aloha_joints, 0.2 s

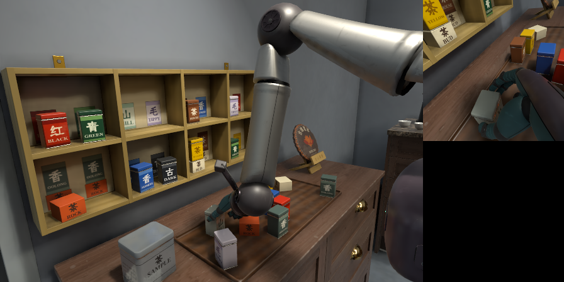R joints 4 68 16 111 42 -65 46, 574 -1 874, 71 17 -68, 24 -97 0, 57, tips 15 11 124, 24 82 125, 6 84 125, -10 41 66, -21 39 59. Torso joints 798. Base. Camera 99 472 1241, 70 -68 -22, -70 -71 -4
[0.062, 1.192, 0.283, 1.940, 0.725, -1.141, 0.809, 0.60, 0.015, 0.011, 0.124, 0.024, 0.082, 0.125, 0.006, 0.084, 0.125, -0.010, 0.041, 0.066, -0.021, 0.039, 0.059, 0.798, 0.000, 0.000, 0.000]

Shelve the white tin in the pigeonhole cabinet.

[0.061, 1.206, 0.280, 1.928, 0.721, -1.142, 0.812, 0.50, 0.015, 0.015, 0.124, 0.024, 0.077, 0.125, 0.006, 0.078, 0.125, -0.010, 0.040, 0.065, -0.021, 0.039, 0.059, 0.798, 0.000, 0.000, 0.000]
